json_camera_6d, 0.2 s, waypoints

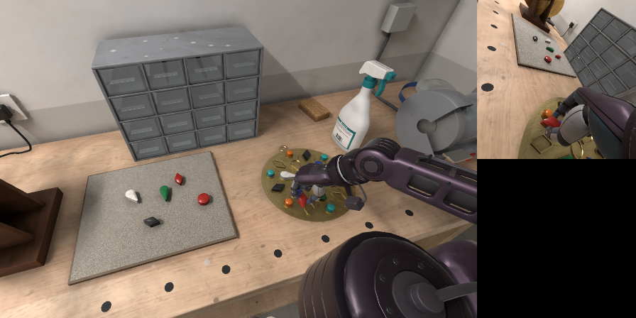R 156 94 567, 0 70 72, -85 -38 37, 8, tips 13 25 104, 13 53 105, 5 38 52, -9 35 47, -18 35 43. Base. Head -43 46. Camera 1407, 0 -69 -72
{"arm": {"position": [0.156, 0.094, 0.567], "rotation": [-0.527, 0.611, -0.591, -0.850, -0.377, 0.369], "gripper": 0.008, "thumb": [0.013, 0.025, 0.104], "index": [0.013, 0.053, 0.105], "middle": [0.005, 0.038, 0.052], "ring": [-0.009, 0.035, 0.047], "little": [-0.018, 0.035, 0.043]}, "base": [0.000, 0.000, 0.000], "head": [-0.751, 0.805]}

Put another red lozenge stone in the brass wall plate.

{"arm": {"position": [0.177, 0.099, 0.574], "rotation": [-0.586, 0.584, -0.562, -0.810, -0.422, 0.406], "gripper": 0.000, "thumb": [0.014, 0.039, 0.099], "index": [0.015, 0.038, 0.100], "middle": [0.005, 0.038, 0.052], "ring": [-0.009, 0.036, 0.047], "little": [-0.018, 0.035, 0.043]}, "base": [0.000, 0.000, 0.000], "head": [-0.749, 0.805]}
